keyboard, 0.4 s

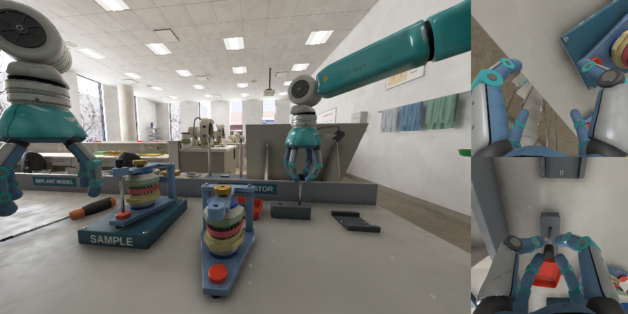R 173 95 409, -1 100 0, -78 0 -63, 25, tips 0 -18 123, 19 0 123, 0 20 123, -19 0 123. L -281 79 237, 1 100 0, -10 0 99, 96, tips 0 55 123, 54 0 123, 0 -54 123, -55 0 123. Base. Camera 207, 0 11 99, 100 0 0

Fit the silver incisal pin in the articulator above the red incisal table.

R> x12 thumb 0 6 1 index -7 0 0 middle 0 -5 0 ring 6 0 0
